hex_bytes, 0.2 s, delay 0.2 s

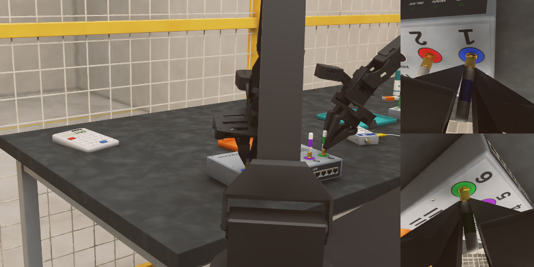R 268 305 1069, -55 83 -4, 9 1 -100, 8. L 95 307 964, -9 83 55, -99 0 -17, 8. Camera 376, 0 26 97, 100 -2 0

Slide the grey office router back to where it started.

7E67FF81280B80E80FFFF7FF81B80080B807819FFF
